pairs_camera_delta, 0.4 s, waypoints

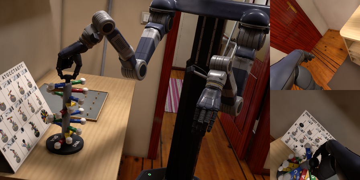R -248 -51 1091, -13 93 35, -99 -8 -15, 14, tips 10 27 124, 16 67 125, 6 45 63, -10 43 56, -22 42 51. L 233 126 1067, -12 93 35, 41 -28 87, 96, tips 15 12 123, 21 -106 124, 4 -106 125, -13 -107 122, -28 -104 102. Base. Camera 1417, 12 -93 -35

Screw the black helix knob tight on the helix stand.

R: position x=+1 y=+2 z=+2 rotation rx=+0.0 ry=+1.0 rz=+0.3 grip=+6 thumb thumb_x=-1 thumb_y=-5 thumb_z=+0 index index_x=-1 index_y=+5 index_z=+0 middle middle_x=+0 middle_y=+0 middle_z=+0 ring ring_x=+0 ring_y=-1 ring_z=+0 little little_x=+0 little_y=+0 little_z=+0 | L: position x=+0 y=+0 z=+0 rotation rx=+0.0 ry=+0.0 rz=+0.0 | base forward=+0 left=+0 turn_left=+0.0
